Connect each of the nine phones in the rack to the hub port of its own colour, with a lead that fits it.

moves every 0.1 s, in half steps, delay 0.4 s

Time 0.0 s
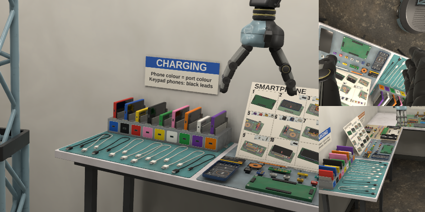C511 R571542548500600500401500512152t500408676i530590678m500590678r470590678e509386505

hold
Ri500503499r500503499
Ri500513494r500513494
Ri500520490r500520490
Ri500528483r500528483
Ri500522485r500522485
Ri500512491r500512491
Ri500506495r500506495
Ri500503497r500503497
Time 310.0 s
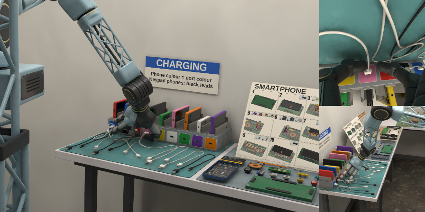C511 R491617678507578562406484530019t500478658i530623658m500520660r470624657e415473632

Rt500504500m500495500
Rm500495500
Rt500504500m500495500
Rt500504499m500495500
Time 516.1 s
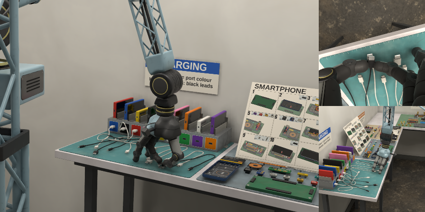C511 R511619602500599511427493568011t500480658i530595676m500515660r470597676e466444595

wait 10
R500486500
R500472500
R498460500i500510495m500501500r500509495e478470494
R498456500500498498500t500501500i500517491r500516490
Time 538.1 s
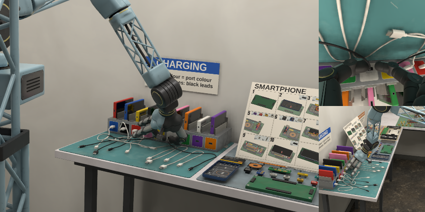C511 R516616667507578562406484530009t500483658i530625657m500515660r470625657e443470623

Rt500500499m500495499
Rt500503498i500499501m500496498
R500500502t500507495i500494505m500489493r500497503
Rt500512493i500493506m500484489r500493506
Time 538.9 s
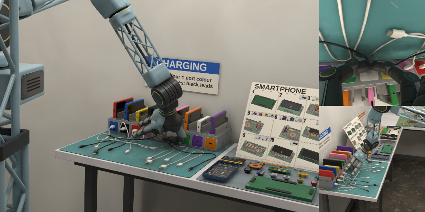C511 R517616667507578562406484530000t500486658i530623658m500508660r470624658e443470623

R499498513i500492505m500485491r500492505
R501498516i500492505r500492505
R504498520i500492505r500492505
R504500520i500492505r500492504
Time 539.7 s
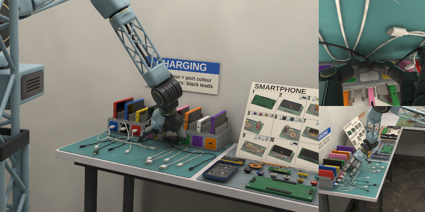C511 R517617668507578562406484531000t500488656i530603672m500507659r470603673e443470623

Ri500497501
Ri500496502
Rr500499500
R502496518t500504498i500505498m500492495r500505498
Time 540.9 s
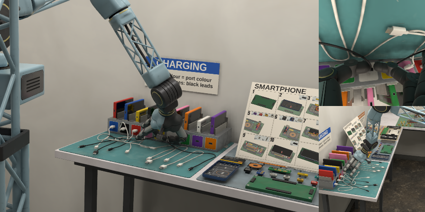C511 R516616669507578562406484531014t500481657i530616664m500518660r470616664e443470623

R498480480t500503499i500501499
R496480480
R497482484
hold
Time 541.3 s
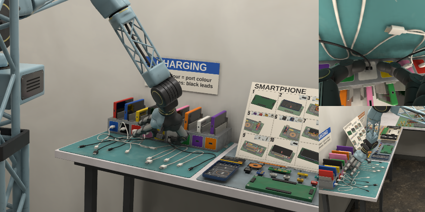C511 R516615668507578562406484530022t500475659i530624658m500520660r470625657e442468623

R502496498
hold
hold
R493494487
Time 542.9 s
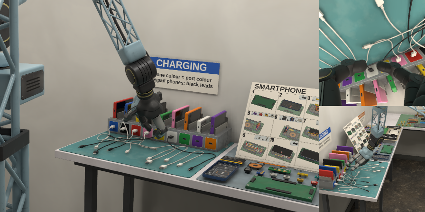C511 R500605651519588543440475576019t500478658i530625657m500520660r470625657e429445616

R449492482490566510500
R447496481490568510500
R445498483489568508500
R449500482487568507500
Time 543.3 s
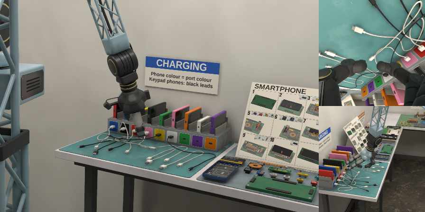C511 R487603645525594521494480598019t500478658i530625657m500520660r470625657e431432606

R449500482486568503500e497508507
R450502484488568501500e489512515
R452504486485566499500e482518522
R454504485485566497500
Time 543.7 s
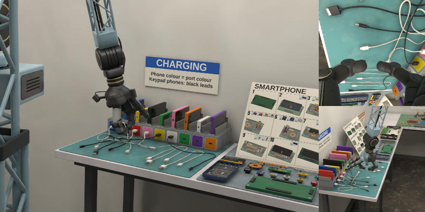C511 R476602641525597502544487589019t500478658i530625657m500520660r470625657e433429604

R454508483483568495500
R456512485482568492500
R459514488479564490500
R465518489479558490500
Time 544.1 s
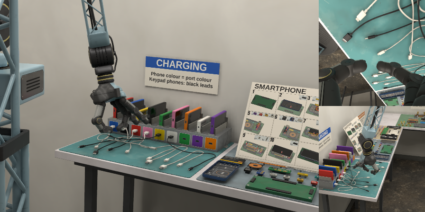C511 R465603637520596480582494557019t500478658i530625657m500520660r470625657e429433608

R474522491482548492500e494548532
R484526493489530494500e501540524
R491526496493514497500e502530518
R497516496498506498500e502516510
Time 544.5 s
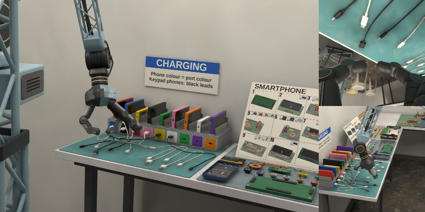C511 R455605633511591459599493511019t500478658i530625657m500520660r470625657e424441615

R500506500
hold
hold
R500506500
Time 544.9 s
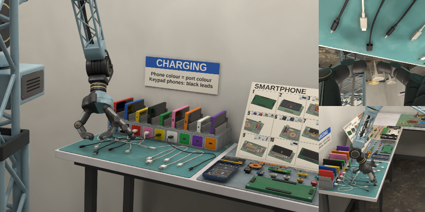C511 R452610632505587451599489491019t500478658i530625657m500520660r470625657e424448619

R502514498500502500500
R502524498
R502532500500502500500
R500534500500502500500
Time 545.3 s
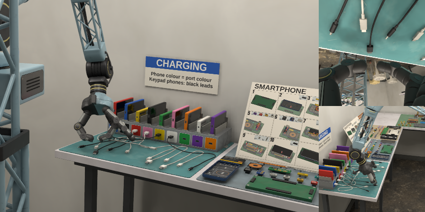C511 R452610632505587451599489491019t500478658i530625657m500520660r470625657e424448620

R500532500
R500524500
R500518500
hold
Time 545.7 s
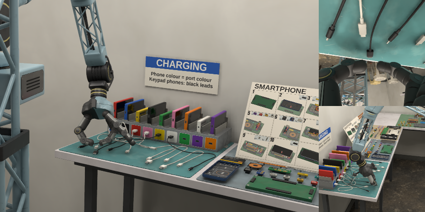C511 R452616632505587451599489489019t500478658i530625657m500520660r470625657e425453622

hold
Rt500500501
hold
Rm500498500
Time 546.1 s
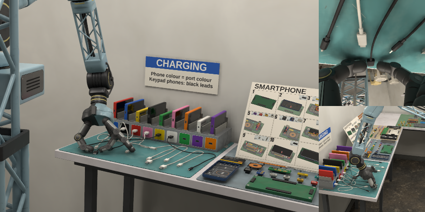C511 R452621631504587450599489489018t500478657i530625657m500520660r470625657e426456623

Rt500503501m500495500
R500500500t500504501m500495500
Rm500495500
Rt500504501m500495500
Rt500503500m500495500
Rt500500499i500499501m500497498r500499500
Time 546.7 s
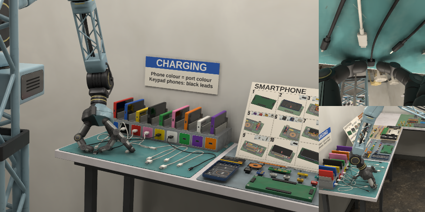C511 R452621632504587451599489489016t500479657i530625657m500518660r470625657e426456623

Rt500502497i500495504m500493495r500496503
Rt500505496i500493506m500489493r500493506
Rt500506497i500492506r500492506
Rt500504498i500492506m500493496r500492506
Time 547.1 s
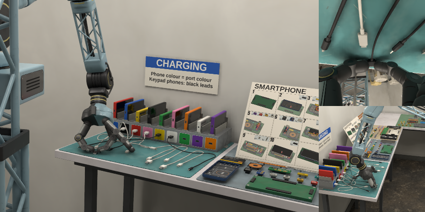C511 R452620632504587451599489489009t500482658i530625657m500514661r470625657e425456623

Ri500492506m500494497r500492506
Ri500492506m500493496r500492505
R500492500t500505497m500492495r500492505
R500482500t500506497i500492505m500491495r500492505
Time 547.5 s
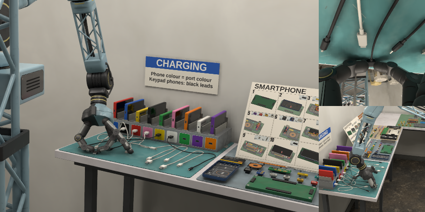C511 R452621632505587451599489489009t500481657i530618662m500513660r470616664e425456623

R509470502i500492505m500490494r500492505
R519464504t500504498i500492505m500493497r500492505
R537468509t500503499i500492505m500496498r500491504
R550478512i500492505r500494503e532494487
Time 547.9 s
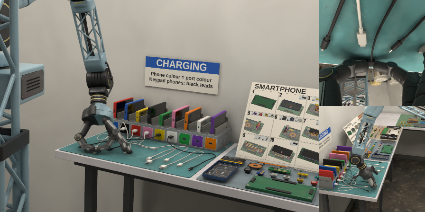C511 R452619632505587451599488489009t500481657i530612667m500513660r470607669e425456623

R556490515i500493503r500498501
R558496514500502500500i500496502
R558498514
R556500513502500500500
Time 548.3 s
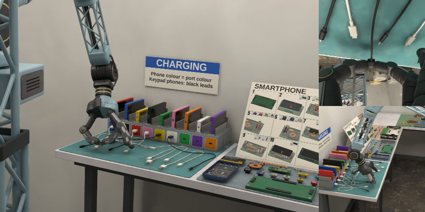C511 R459612633505587451599489489009t500481658i530602673m500513660r470596675e429451620

R556502513
R550502512
R537504509
R524504505
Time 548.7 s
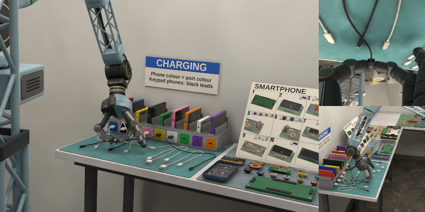C511 R472612636504587451599489488009t500481658i530598675m500513660r470597675e435454619

R511502504
R504500501
hold
hold
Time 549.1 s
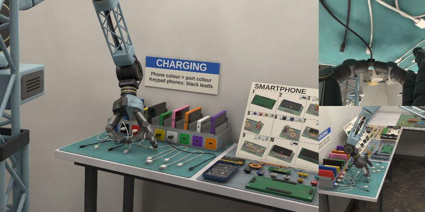C511 R480612638504587451599489488009t500481658i530598675m500513660r470597675e439457619

Rt500503498i500507496r500508496
hold
Ri500508496r500508496
Ri500507496r500507496
Ri500507495r500507495
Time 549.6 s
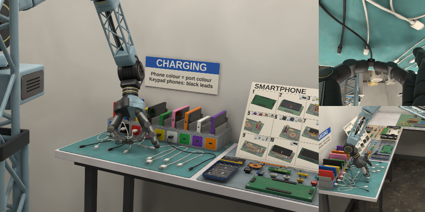C511 R481613638504587451599489488009t500481658i530599675m500513660r470598675e440457619

Ri500507495r500507495
Ri500507495r500507495
Ri500507495r500507495
hold
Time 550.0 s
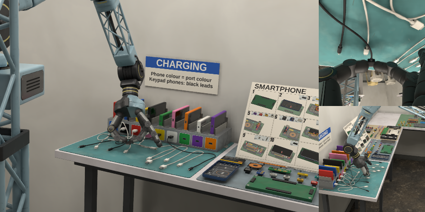C511 R481613638504587451599489488009t500481658i530607670m500513660r470607670e440457619

hold
R496502501500498500500
R492506502500496502500
R490512500500490502500
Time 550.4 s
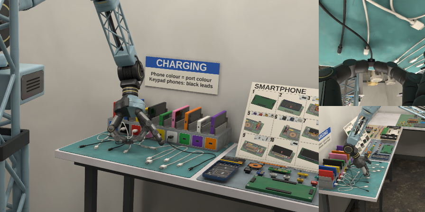C511 R481613638504587451599489488009t500481658i530616663m500513660r470616664e440457619

R492514500500488502500
R494516499500488502500
R496520501500490502500
R498522500500494502500
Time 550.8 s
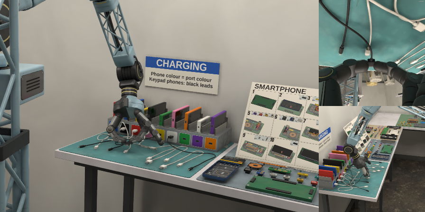C511 R480613639505587452599489491009t500481658i530617663m500513660r470617663e439458619

R498518500
R500510500
R500504500500500500500
hold
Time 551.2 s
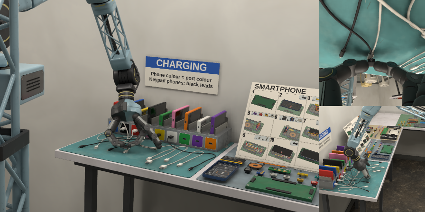C511 R479618639507588452600491499009t500481658i530617663m500513660r470617663e438459621

hold
hold
hold
hold
hold
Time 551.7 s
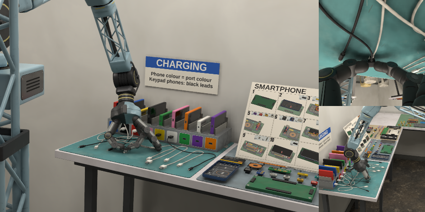C511 R479619639507588452600491499009t500481657i530617663m500514660r470617663e439461621

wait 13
R500504500i500505496r500506495
R500508500t500501499i500502499m500498499r500502498
R500510498t500499500i500499501m500500501r500499501
R500510498m500501500
R500508498t500499500
Rt500499500i500499501m500500499
Ri500498501
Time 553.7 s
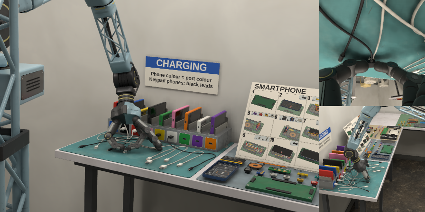C511 R479620639507588452600491499009t500481657i530620661m500514659r470620661e439462621

hold
hold
R500504498498496502500i500497503
R500504498498494502500i500496503
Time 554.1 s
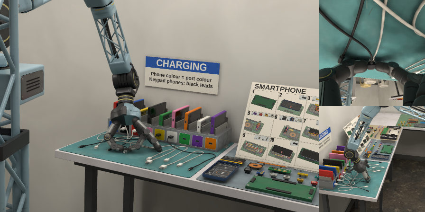C511 R479621639508588452600490499014t500479657i530619661m500516660r470617663e438462622

R500504498500492502500e506500499
R500504498500492502500e506500499
Ri500495504e504502499
R498504500
Rt500499501i500495504
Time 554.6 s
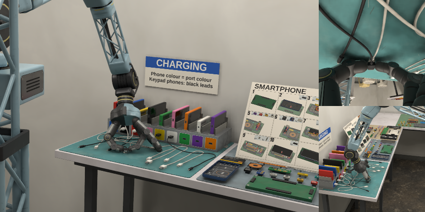C511 R479621639510588453599490502014t500479657i530619661m500516660r470617663e438462622

Ri500494504
hold
Ri500494504m500499500
hold
hold
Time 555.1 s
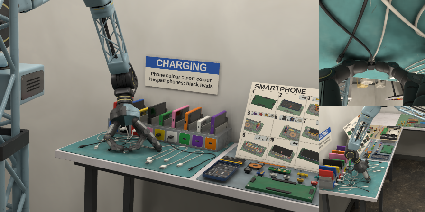C511 R479621638511588453599490504014t500479657i530618662m500516660r470617663e438462622

Rt500500501i500503498r500507494
Rt500503499m500495497r500505496
Rt500507498i500497503m500489495r500497502
Rt500509496i500493505m500484491r500492506
Rt500511495i500492506m500482490
Rm500482490r500492505
Rt500511495i500492506m500483491r500492505
Rm500484492r500492505
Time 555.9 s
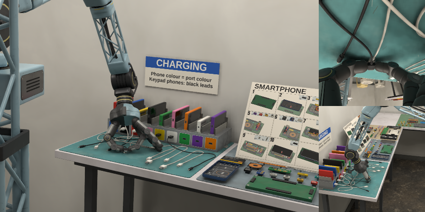C511 R479621638510588453599490504011t500481657i530620660m500515659r470619662e438462622

Rt500509496m500485493r500492505
Rt500508496m500487493r500492505
Rt500507497m500488494r500492504
R498502498m500489494r500492504
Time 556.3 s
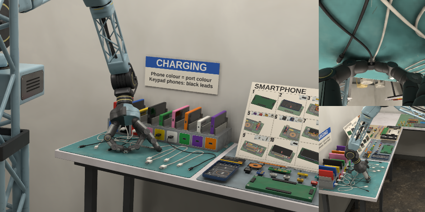C511 R479621639511588453599490504010t500481657i530619661m500514659r470609668e438462622

R498500498t500506498m500490495r500494503
R498496498i500492506r500496502
R498492498m500491495
R500490500t500505497i500492506
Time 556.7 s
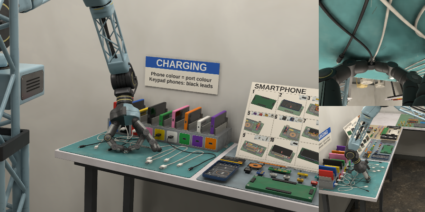C511 R479621639511588453599490504010t500481657i530619662m500514660r470600674e438462622

R500490500i500492505m500492496
R500490500t500504498i500492505m500493497
Ri500492505m500494497
Rt500503499i500492505m500495498
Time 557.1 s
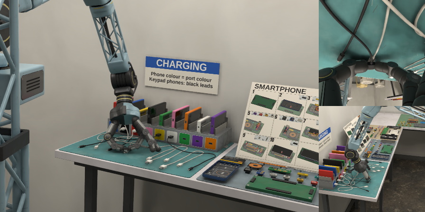C511 R479620638511588453599490505010t500481657i530615665m500514660r470595676e438461622

R500500500t500502499i500492504m500496498r500502499
Ri500495503m500495497r500504498
Rt500503499i500494503m500494497r500502499
Rt500505498m500492495r500501500
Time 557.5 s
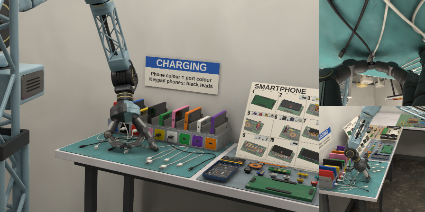C511 R479618639510588453599491505011t500481657i530606671m500515660r470595676e438459621

R500498498t500510495i500498501m500484491r500504498
R500494498t500516491m500474483
R500494500t500518489i500496502m500471479r500501500
R500492500t500515491i500493503m500476484r500494503
